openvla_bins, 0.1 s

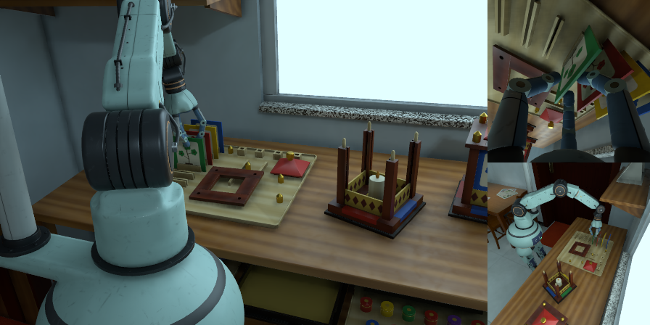R -157 -67 1395, 22 90 38, 37 -44 82, 27, tips 0 -22 147, 18 11 147, -18 11 147. Base. Camera 660, -6 -89 -45

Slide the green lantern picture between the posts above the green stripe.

128 128 128 128 128 128 45 128 130 128 126 127 128 130 127 128 128 128 128
